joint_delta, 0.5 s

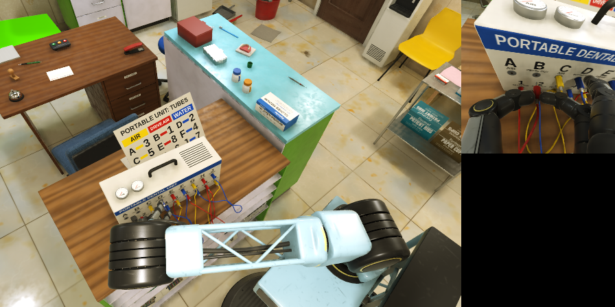R joints -56 77 -17 104 68 -36 86, 679 272 118, 73 -29 -62, -25 -96 17, 7, tips 0 -18 158, 30 95 176, 0 12 160, -30 106 172. Torso joints 901. Base. Camera 147 449 1303, 36 -47 -80, -70 -71 9

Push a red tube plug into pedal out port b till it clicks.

R494503492499495508508493t500516490i500500500m500476484r500502499 B500500500
